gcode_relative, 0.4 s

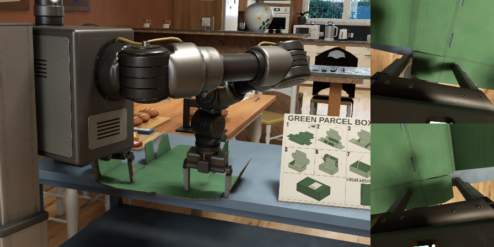R 465 -171 817, 19 10 -98, 27 -96 -4, 110. L 382 114 817, 21 1 -98, 27 -96 4, 110. Base. Camera -698 -875 1314, 81 55 -22, 56 -83 2

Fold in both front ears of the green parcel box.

T1 G91 G1 X-2.7 Y10.1 Z7.9 A0.7 B0.2 C0.0 S109.8
T2 G91 G1 X2.6 Y-9.8 Z7.8 A-0.7 B-0.4 C0.0 S110.0
